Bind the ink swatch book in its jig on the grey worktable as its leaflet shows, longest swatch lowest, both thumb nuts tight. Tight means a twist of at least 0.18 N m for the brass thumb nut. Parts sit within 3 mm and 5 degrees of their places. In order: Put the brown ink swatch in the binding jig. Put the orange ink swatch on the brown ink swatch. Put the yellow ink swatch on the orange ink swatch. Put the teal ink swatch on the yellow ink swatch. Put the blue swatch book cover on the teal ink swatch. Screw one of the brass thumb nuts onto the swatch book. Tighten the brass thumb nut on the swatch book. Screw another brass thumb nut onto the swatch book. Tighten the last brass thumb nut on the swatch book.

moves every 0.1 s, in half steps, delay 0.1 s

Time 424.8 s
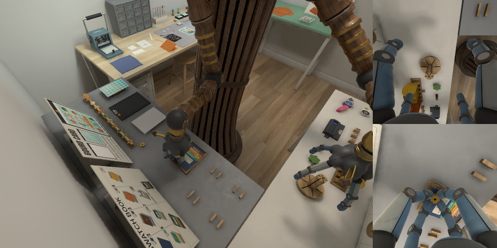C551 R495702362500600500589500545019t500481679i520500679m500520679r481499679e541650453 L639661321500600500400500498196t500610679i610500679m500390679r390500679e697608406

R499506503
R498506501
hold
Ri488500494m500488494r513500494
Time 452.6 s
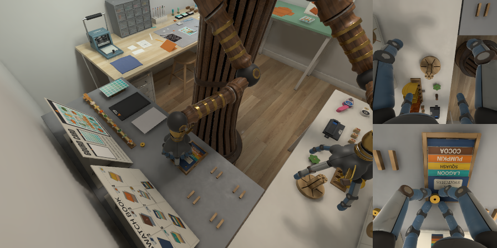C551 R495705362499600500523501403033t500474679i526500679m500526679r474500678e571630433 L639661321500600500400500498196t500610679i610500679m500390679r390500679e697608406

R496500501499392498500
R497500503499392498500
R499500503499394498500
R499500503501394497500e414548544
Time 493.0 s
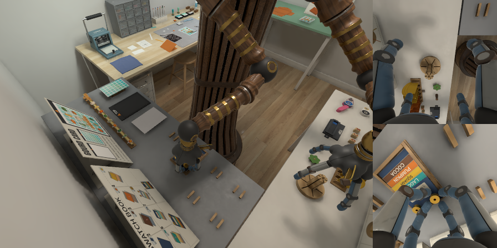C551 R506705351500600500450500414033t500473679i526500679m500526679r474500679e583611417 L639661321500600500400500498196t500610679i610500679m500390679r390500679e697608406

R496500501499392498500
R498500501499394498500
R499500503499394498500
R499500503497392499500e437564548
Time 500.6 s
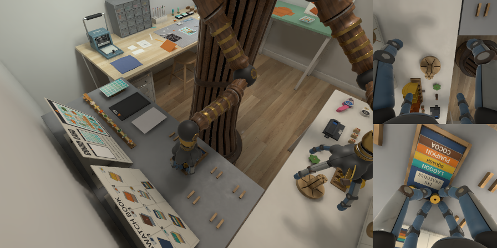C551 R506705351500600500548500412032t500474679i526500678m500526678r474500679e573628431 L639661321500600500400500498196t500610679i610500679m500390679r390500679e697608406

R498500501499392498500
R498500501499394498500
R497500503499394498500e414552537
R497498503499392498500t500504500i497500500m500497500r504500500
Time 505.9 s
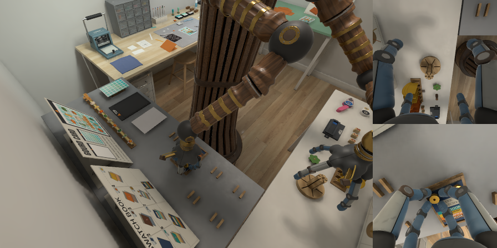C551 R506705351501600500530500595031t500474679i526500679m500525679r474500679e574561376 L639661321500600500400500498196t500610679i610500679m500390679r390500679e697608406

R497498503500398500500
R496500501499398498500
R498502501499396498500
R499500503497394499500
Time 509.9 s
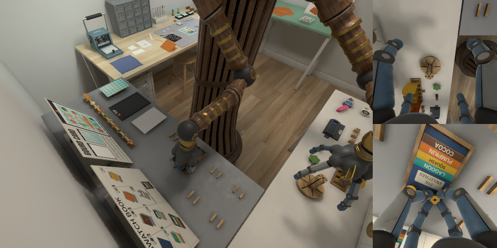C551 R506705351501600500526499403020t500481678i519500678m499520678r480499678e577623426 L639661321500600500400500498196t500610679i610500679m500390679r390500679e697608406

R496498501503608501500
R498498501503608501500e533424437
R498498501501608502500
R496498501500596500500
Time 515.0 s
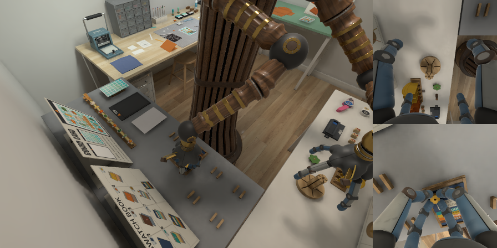C551 R506705351500600500532500595022t500479678i521498679m503521679r480502679e582572386 L639661321500600500400500498196t500610679i610500679m500390679r390500679e697608406

Rt500498499i502501499m499502499r498498499
Rt500497499i503501499m499503499r497499499
Rt500495501i506501500m498506500r493499500
Rt500495501m497507500
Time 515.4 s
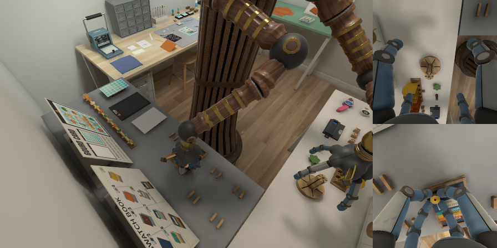C551 R506705351500600500533500594028t500476678i524499678m502524678r476500678e581572385 L639661321500600500400500498196t500610679i610500679m500390679r390500679e697608406

Ri504501501m498504501r496500501
hold
hold
Rt500499500i501501500r499500500
R499488504t500493500i507501500m500506500r494500500
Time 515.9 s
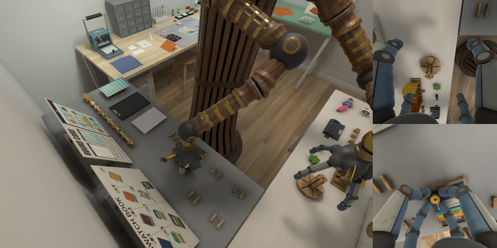C551 R506705351500600500533500594036t500473679i527500678m500528679r472500679e581572385 L639661321500600500400500498196t500610679i610500679m500390679r390500679e697608406

R500472506t500488500i512500500m500512500r488500500
R510450516t500484500i517500500m500517500r484500500
R523430528t500487500i515500500m500515500r485500500
R531420540t500492500
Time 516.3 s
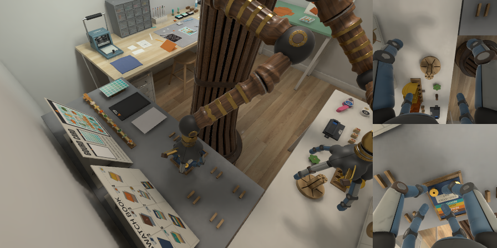C551 R508697353500600500533500594062t500459679i540500678m500540679r460500679e584567387 L639661320500600500400500498196t500610679i610500679m500390679r390500679e697608406

R536422547r495500500
R532438542
R523458530
R512478517
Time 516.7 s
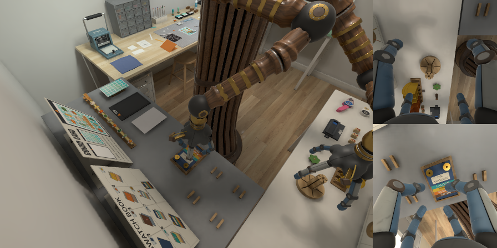C551 R516682362500600499533501594074t500454679i547500678m500547679r453500679e594554395 L640661321500600500400500498196t500610679i610500679m500390679r390500679e697608406

R502492506
hold
hold
hold
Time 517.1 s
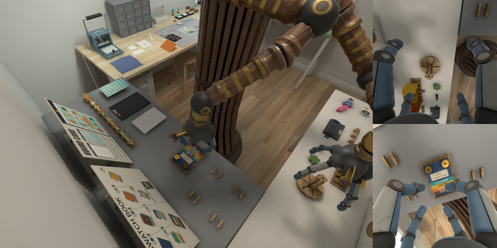C551 R517680363500600500533500594074t500454679i547500678m500547679r453500679e596551397 L639661320500600500400500498196t500610679i610500679m500390679r390500679e697608406

hold
R499498503
hold
hold
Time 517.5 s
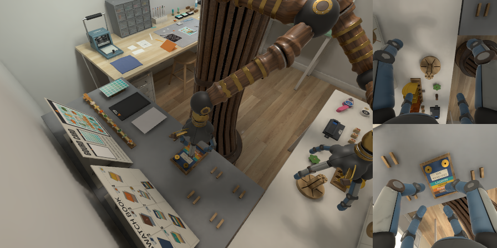C551 R517680363500600500533500594074t500454679i547500678m500547679r453500679e596551397 L639661321500600500400500498196t500610679i610500679m500390679r390500679e697608406

hold
hold
hold
hold
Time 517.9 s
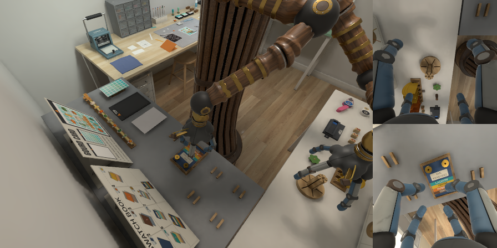C551 R517680363500600500533500594074t500454679i547500678m500547679r453500679e596551397 L639661321500600500400500498196t500610679i610500679m500390679r390500679e697608406

hold
hold
hold
hold
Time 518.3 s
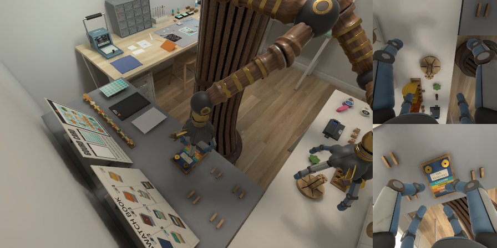C551 R517680363500600500533500594074t500454679i547500678m500547679r453500679e596551397 L639661321500600500400500498196t500610679i610500679m500390679r390500679e697608406

done
